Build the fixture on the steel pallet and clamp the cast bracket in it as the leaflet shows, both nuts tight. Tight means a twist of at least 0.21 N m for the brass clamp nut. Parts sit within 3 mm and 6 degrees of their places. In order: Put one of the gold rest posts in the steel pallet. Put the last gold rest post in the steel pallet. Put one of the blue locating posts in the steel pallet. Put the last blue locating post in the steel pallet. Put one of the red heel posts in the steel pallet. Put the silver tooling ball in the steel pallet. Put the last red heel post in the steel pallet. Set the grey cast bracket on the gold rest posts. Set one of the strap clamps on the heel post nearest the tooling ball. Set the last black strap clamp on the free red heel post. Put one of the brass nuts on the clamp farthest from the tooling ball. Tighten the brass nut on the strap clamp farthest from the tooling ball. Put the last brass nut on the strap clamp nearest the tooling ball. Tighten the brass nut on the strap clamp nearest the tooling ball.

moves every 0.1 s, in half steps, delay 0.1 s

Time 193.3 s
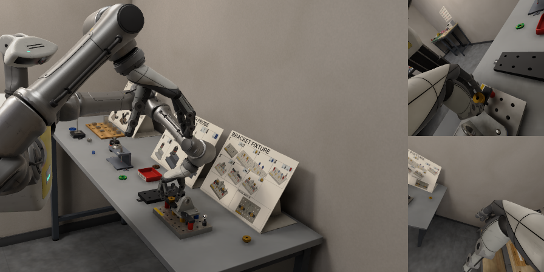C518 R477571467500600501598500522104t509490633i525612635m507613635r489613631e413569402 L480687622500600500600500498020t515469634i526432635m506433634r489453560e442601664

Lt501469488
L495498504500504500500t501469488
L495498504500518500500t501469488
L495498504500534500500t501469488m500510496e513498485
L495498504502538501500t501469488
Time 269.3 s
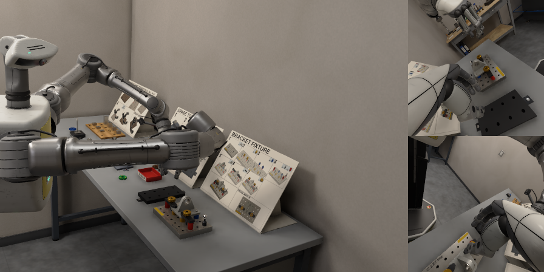C518 R478653601501600501416500555038t514523634i526577635m507578635r489544571e487595506 L472668661500600500444500583036t514475634i526424635m507423635r489457571e382579696

hold
R498498492
hold
hold
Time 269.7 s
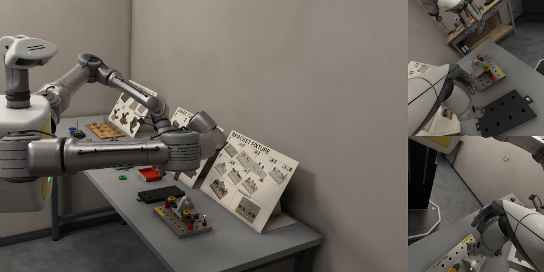C518 R478652599500600500415500552038t514523634i526577635m507578635r489544571e488595505 L472668661500600500444500583036t514475634i526424635m507423635r489457571e382580696

hold
hold
hold
hold
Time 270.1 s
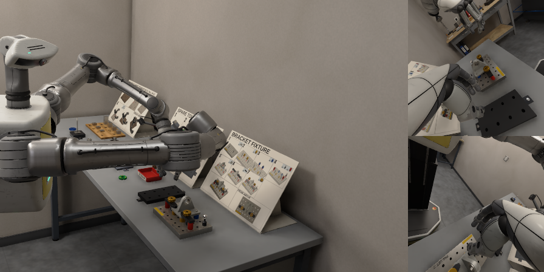C518 R478652599500600500415500552038t514523634i526577635m507578635r489544571e488595505 L472668661500600500444500583036t514475634i526424635m507423635r489457571e382579696

hold
hold
hold
hold
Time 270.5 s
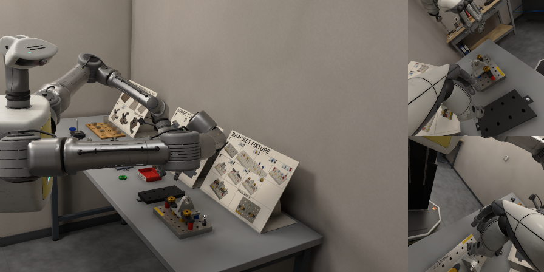C518 R478652599500600500415500552038t514523634i526577635m507578635r489544571e488595505 L472668661500600500444500583036t514475634i526424635m507423635r489457571e382579696

done
